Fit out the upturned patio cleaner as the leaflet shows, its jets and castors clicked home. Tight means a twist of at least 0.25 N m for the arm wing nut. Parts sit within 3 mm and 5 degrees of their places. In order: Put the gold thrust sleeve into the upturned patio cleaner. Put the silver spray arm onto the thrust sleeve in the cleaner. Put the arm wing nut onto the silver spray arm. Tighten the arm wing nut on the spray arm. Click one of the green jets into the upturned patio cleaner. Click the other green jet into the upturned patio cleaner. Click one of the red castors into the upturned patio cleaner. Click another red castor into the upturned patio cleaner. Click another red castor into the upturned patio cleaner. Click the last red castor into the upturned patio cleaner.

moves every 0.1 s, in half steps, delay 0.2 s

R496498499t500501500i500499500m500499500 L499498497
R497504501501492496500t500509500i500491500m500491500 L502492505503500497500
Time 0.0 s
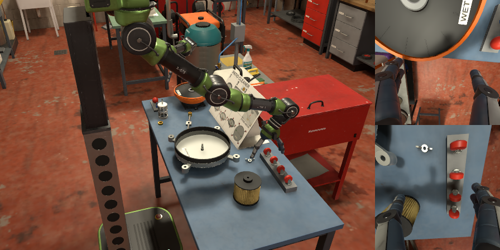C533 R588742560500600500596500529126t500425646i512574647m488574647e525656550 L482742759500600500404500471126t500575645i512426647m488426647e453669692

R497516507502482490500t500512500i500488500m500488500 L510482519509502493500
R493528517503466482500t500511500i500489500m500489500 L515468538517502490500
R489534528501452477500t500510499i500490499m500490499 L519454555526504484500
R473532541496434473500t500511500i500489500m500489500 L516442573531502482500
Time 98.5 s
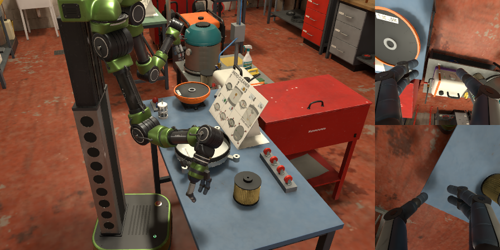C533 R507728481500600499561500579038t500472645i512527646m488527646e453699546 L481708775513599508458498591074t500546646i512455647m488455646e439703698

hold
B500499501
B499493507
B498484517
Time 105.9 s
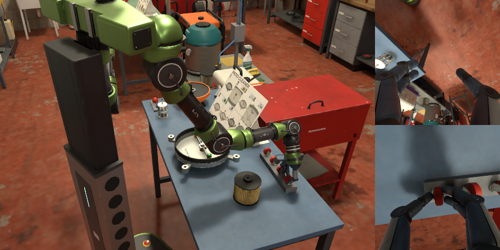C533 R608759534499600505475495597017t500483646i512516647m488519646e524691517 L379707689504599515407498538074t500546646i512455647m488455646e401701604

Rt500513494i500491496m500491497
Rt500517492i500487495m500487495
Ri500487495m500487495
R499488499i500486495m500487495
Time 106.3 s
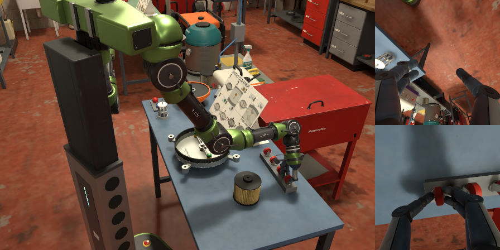C533 R608759534499600505475495597014t500486645i512516646m488518646e524691517 L379707689504599515407498538074t500546646i512455647m488455646e401701604

R499466499
R497438500500498500500
R493412507500496500500
R479396524500486500500
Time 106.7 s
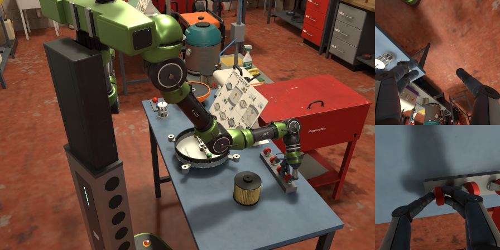C533 R608756534499600505475495597013t500486644i512515646m488517646e524691517 L379707689504599515407498538074t500546646i512455647m488455646e401701604

R461388552500474500500
R439394579500460500500
R420410602501450501500
R409430617501444501500
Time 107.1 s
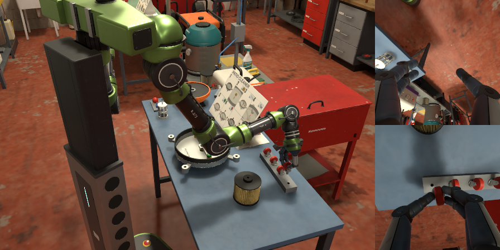C533 R605740539499600505467495594013t500486644i512515646m488517646e522692518 L379707689504599515407498538074t500546646i512455647m488455646e401701604

R403448625501440501500
R400462628501436501500
R399474629501434501500
R397484631501434501500
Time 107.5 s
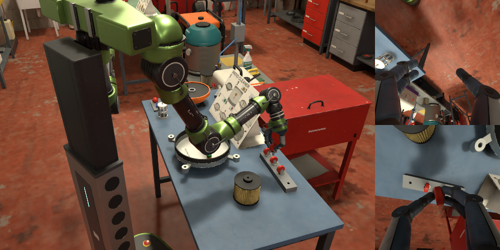C533 R591729558497600505440495580013t500486644i512515646m488517646e514695522 L379707689504599515407498538074t500546646i512455647m488455646e401701604

R398490632501434501500
R397496634503434503500
R397500634503434503500
R398504632503434503500
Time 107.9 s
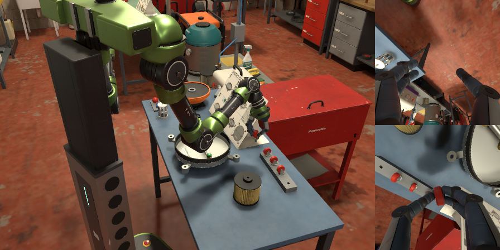C533 R575726579495600503415494553013t500486644i512515646m488517646e506696527 L379707689504599515407498538074t500546646i512455647m488455646e401701604

R398508632501434501500
R401512630501436501500
R405516624501440501500
R412518614501444501500
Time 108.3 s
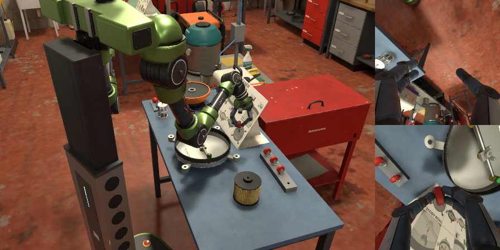C533 R558727601493600501402493519013t500486644i512515646m488517646e501695533 L379707689504599515407498538074t500546646i512455647m488455646e401701604

R420518602503450503500
R430518587503456503500t500514494i500486494
R443518571501464501500
R456516556501470501500
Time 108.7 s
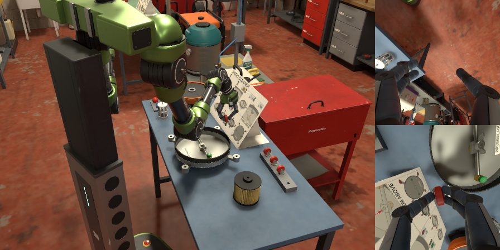C533 R545731619492600498401492488013t500486644i512515646m488517646e498693540 L379707689504599515407498538074t500546646i512455647m488455646e401701604

R467518541501478501500
R479514527503486500500
hold
hold
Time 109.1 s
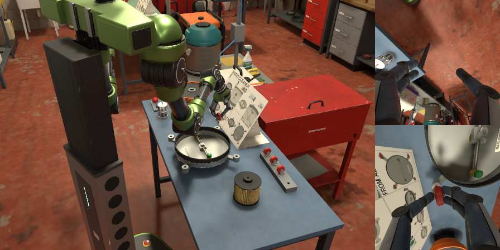C533 R537734629492600497404491472013t500486644i512515646m488517646e496691545 L379707689504599515407498538074t500546646i512455647m488455646e401701604

hold
hold
R500498497
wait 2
R501510499
R503522497500502500500
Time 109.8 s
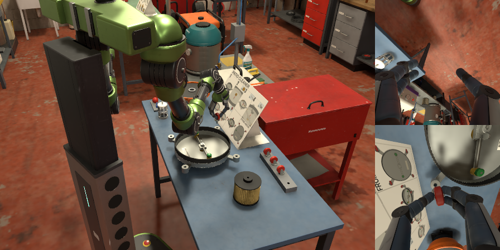C533 R536735630492600498405492471013t500486644i512515646m488517646e495691545 L379707689504599515407498538074t500546646i512455647m488455646e401701604

R504532499
R504536499
R503534497500502500500
R503528497
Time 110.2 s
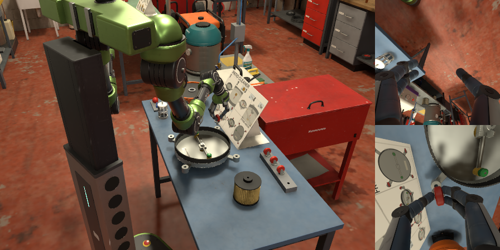C533 R537738631492600498405492471013t500486644i512515646m488517646e496691545 L379707689504599515407498538074t500546646i512455647m488455646e401701604

hold
R500508497
hold
hold
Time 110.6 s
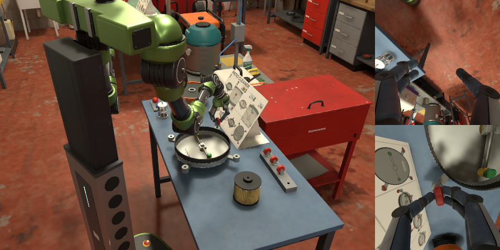C533 R537742631492600498404492472013t500486644i512515646m488517646e496691546 L379707689504599515407498538074t500546646i512455647m488455646e401701604

R500500497
Rt500513495m500487495
hold
hold
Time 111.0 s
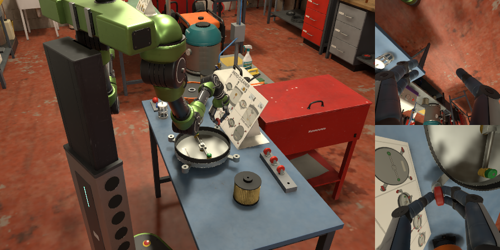C533 R537743631492600498404492472013t500486644i512515646m488517646e496691545 L379707689504599515407498538074t500546646i512455647m488455646e401701604

hold
R502496496
hold
hold
hold
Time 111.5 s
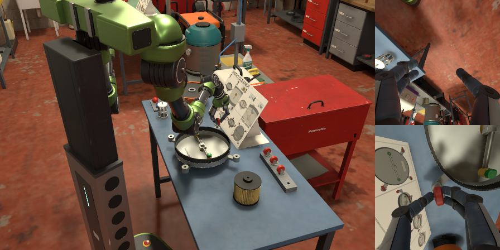C533 R537743631492600498404492472013t500486645i512515646m488517646e496691545 L379707689504599515407498538074t500546646i512455647m488455646e401701604

Rt500517493i500484494m500485495
R497502497t500521490i500481492m500482493
R497506497
R497510497t500522489i500481491
R500512497
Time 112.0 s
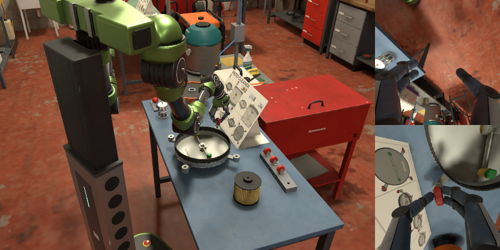C533 R537743631492600498404492472013t500486645i512514646m488516645e496691545 L379707689504599515407498538074t500546646i512455647m488455646e401701604

R500512497
R500510497
R500510497
R500512497
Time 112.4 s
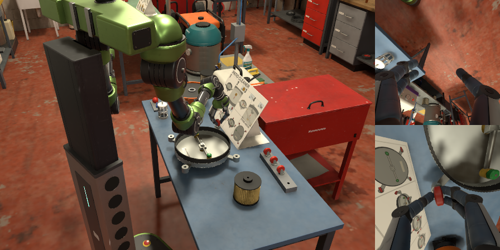C533 R537745630492600497404492472012t500486645i512514646m488516645e496691545 L379707689504599515407498538074t500546646i512455647m488455646e401701604

R500512497
R500512497
R500512497
R500514497
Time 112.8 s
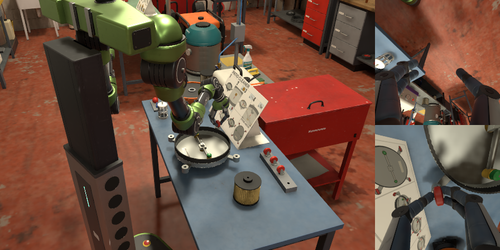C533 R537747631492600497404492472012t500486645i512514646m488516645e496691545 L379707689504599515407498538074t500546646i512455647m488455646e401701604

R500518497
R500522497
R499526496
R499528496t500522489i500482493
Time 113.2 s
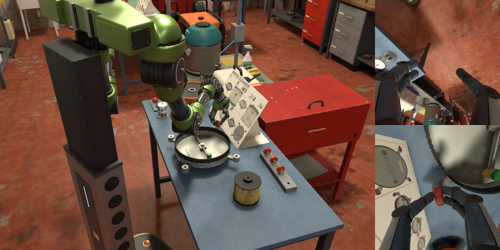C533 R537747631492600498404492472012t500486644i512514646m488517645e496691545 L378707689504599515407498538074t500546646i512455647m488455646e401701604

R497532497
R497534497
R500500500
hold
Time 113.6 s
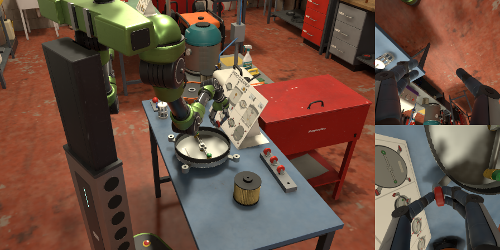C533 R537748631492600498404492472012t500487644i512515645m488517645e496690546 L378707689504599515408498538074t500546646i512455647m488455646e401701604

hold
R499502499
hold
hold
